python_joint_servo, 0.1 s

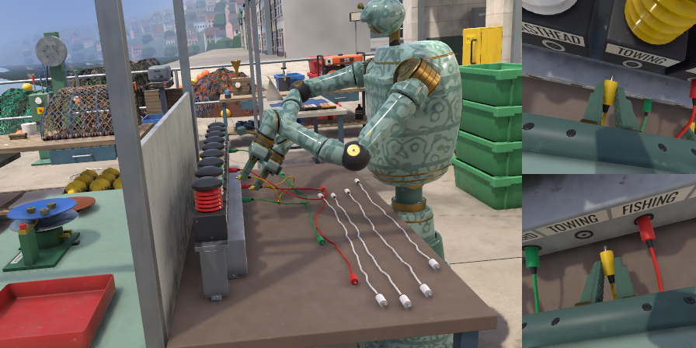R joints 86 15 -118 85 -157 66 -100, 566 -70 61, 57 1 -82, 0 -100 -1, 16. L joints 47 18 -35 90 55 -106 68, 611 169 169, 54 -2 -84, 0 -100 2, 16. Torso joints 386. Base. Camera 607 1796 593, -3 -97 -25, -100 5 -7
right.servo_j([1.493, 0.267, -2.062, 1.487, -2.741, 1.146, -1.748])
right.gripper.move(0.016)
left.servo_j([0.829, 0.313, -0.612, 1.579, 0.956, -1.859, 1.181])
left.gripper.move(0.016)
torso.move(0.386)
base.move(0.000, 0.000, 0.000)

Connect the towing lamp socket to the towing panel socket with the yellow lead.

right.servo_j([1.473, 0.202, -2.050, 1.401, -2.713, 1.135, -1.768])
right.gripper.move(0.000)
left.servo_j([0.878, 0.249, -0.629, 1.477, 0.961, -1.873, 1.182])
left.gripper.move(0.000)
